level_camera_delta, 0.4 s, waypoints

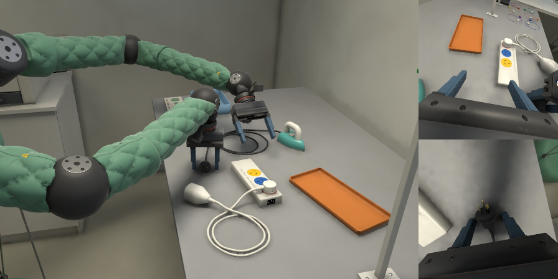R -14 596 987, 0 100 -5, -100 0 2, 60. L 154 524 1042, 26 61 -75, -95 0 -32, 93. Camera 610, 0 46 89, 100 0 0

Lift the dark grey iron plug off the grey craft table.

R500499500500500500460 L500500500
